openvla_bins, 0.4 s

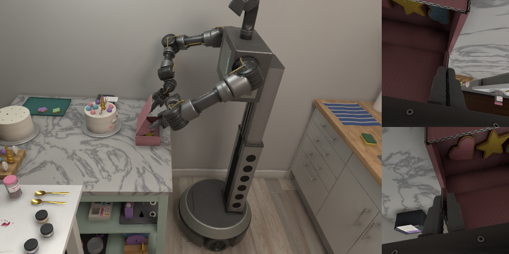R -253 -115 1819, -61 67 43, 11 61 -79, 8. L -231 0 1659, -83 47 29, 5 58 -81, 2. Base. Camera 1953, 10 -80 -59

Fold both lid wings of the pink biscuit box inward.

132 123 128 128 128 129 61 129 128 128 128 127 129 0 128 128 128
